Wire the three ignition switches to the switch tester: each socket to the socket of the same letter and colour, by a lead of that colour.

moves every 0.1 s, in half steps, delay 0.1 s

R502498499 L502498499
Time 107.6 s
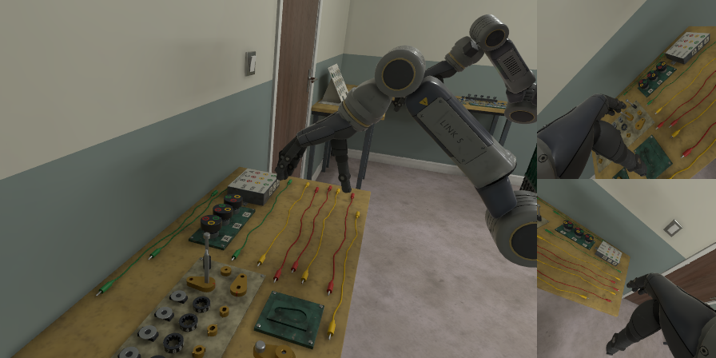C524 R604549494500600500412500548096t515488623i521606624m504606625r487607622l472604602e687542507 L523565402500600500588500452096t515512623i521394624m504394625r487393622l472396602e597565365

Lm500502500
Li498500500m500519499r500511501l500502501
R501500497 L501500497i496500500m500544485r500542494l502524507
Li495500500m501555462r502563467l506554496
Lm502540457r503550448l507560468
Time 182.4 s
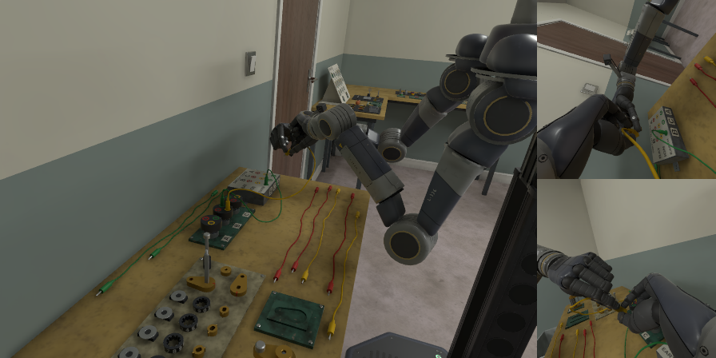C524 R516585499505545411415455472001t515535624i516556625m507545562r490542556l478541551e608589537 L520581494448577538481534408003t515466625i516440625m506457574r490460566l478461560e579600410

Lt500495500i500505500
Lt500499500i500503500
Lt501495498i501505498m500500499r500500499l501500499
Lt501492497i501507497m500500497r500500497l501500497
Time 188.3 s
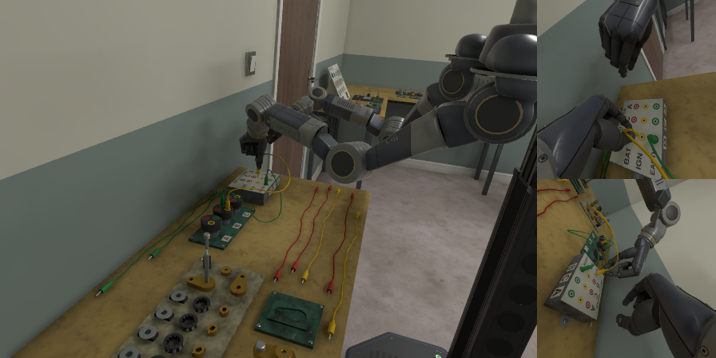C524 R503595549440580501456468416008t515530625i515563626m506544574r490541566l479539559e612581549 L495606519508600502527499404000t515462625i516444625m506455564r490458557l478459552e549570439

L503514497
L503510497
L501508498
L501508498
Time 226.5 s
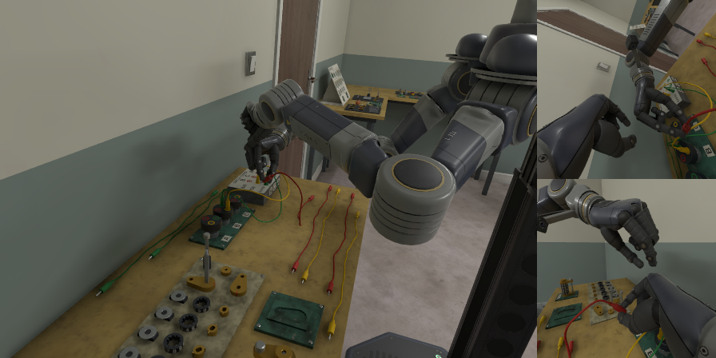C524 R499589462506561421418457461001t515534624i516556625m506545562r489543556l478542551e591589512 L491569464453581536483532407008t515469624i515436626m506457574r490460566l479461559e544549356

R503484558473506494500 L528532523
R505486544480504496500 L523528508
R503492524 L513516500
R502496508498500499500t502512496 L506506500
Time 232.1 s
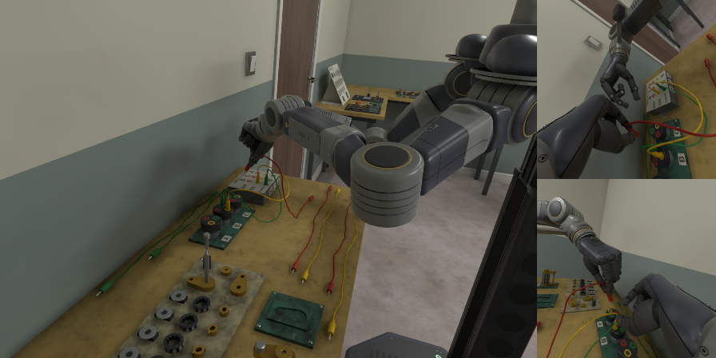C524 R493584488488574434429447453008t515530624i515563626m507543574r490540565l478539559e588583521 L489583468465591521509526404000t515464624i516446625m506455565r490459558l479459552e539547361

R487510506529500520500 L461504497496482478500e476484532
R487510506530500522500 L462504499496482478500e478484532
R487510506530500522500 L462508499494482479500
R486510508530500522500 L464512498494482479500
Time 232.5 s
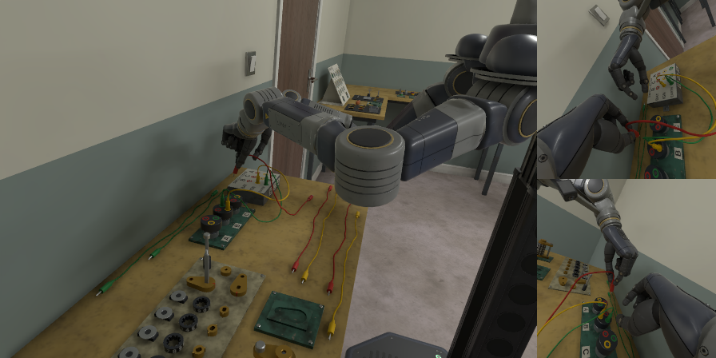C524 R489587490475585453438449441008t515530624i515563626m507543574r490540566l478539559e587583522 L481584467479597513526519405000t515464624i516446625m506455565r490459558l479459552e535543368

R486510508530500522500 L464518498494482479500
R485512507530500522500 L466524498494482479500
R485512507530500522500 L468530497494482479500
R485514507529500520500 L474538497494484481500
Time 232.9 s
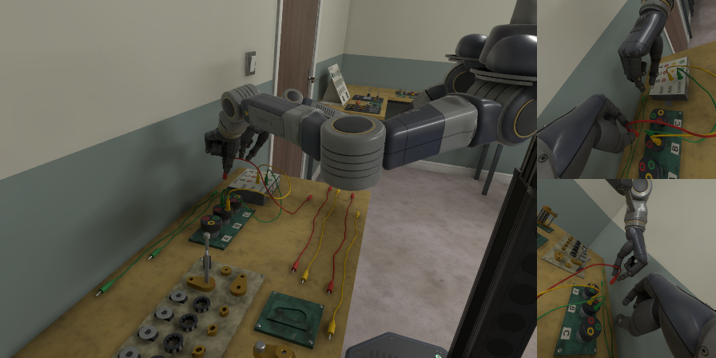C524 R484589493460588473446454429008t515530624i515563626m507543574r490540566l478539559e588583522 L473589467495600507541508409000t515464624i516446625m506455565r490459558l479459552e530542376

R483514507529500520500 L483546499496488487500
R481516508528500523500 L492546500498494492500e497514524
R482516510528500523500 L498540501
R486512508522500516500 L502524499
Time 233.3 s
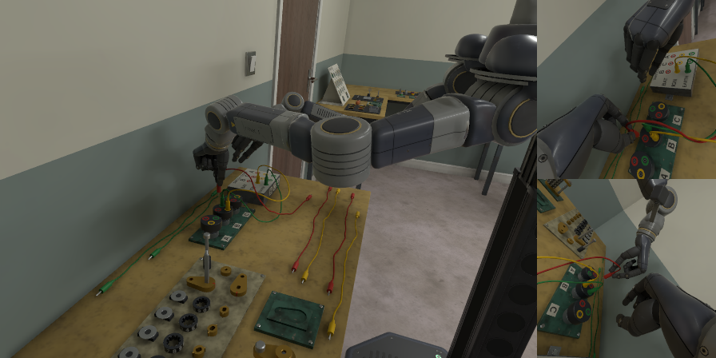C524 R479593495446584492453463420008t515530624i515563626m507543574r490540566l478539559e589585521 L468599466506600504549500413000t515464624i516446625m506455565r490459558l479459552e529544383

R495506504511500507500 L504510499
Lt501492498i501506498m500500499r500499499
hold
hold
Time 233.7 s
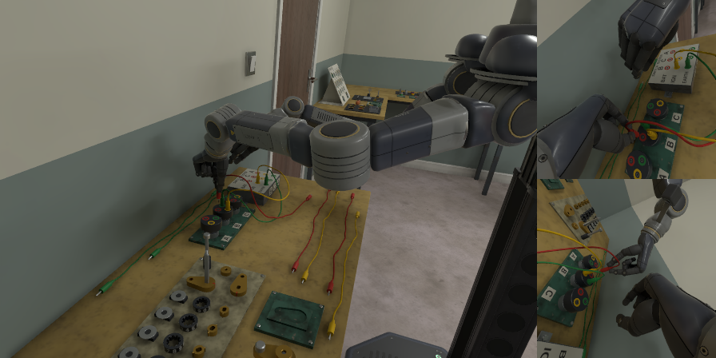C524 R477595496440580501456468416008t515530624i515563626m507543574r490540566l478539559e590585521 L469602466506600504549500413000t515463624i516446625m506455565r490458558l479459552e529546384

L502498499
L500506500
L501514502
L501516504
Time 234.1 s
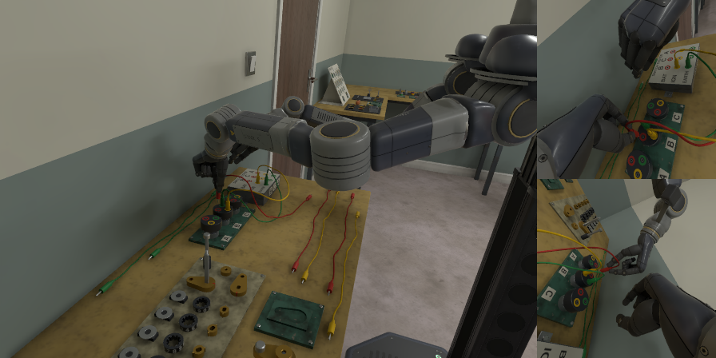C524 R477595496440580501456468416008t515530624i515563626m507543574r490540566l478539559e590585521 L468603466506600503549500413000t515463625i516445626m506455564r490458557l479459552e529546384

L502514501
L502512501
L502510501
L502508501
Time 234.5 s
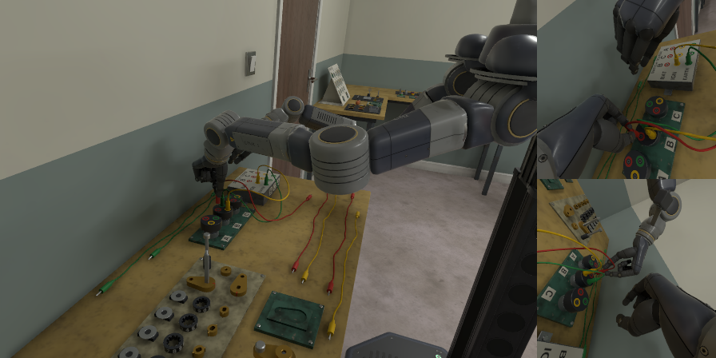C524 R477595497440580501456468416008t515530624i515563626m507543574r490540566l478539559e590585521 L468606466506600504549500413000t515463625i516445626m506455564r490458557l479459552e529548385

L504508499
L504510499
L504510499
L504506501
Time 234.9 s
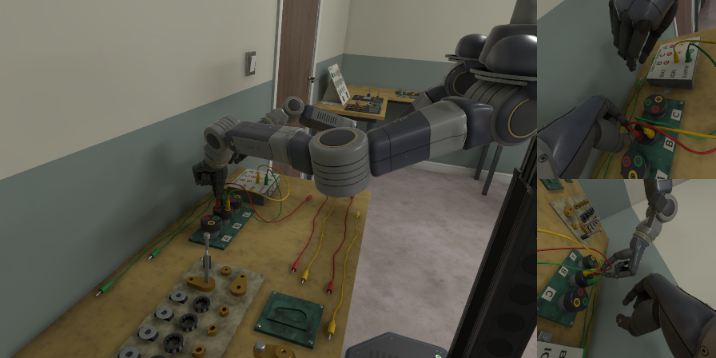C524 R477595497440580501456468416008t515530624i515563626m507543574r490540566l478539559e590585521 L468609466506600504549500413000t515463625i516445626m506455564r490458557l479459552e530550385

hold
hold
hold
L503512497
